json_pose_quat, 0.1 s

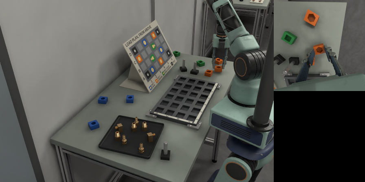R 397 -464 48, 0 0 -100, -86 -52 0, 41. Base. Camera -341 1027 871, 59 -62 -53, -74 -67 -4
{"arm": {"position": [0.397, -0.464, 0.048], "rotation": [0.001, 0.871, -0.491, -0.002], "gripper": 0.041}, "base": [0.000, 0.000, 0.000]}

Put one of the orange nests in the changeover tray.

{"arm": {"position": [0.392, -0.444, 0.078], "rotation": [0.001, 0.885, -0.466, -0.002], "gripper": 0.030}}
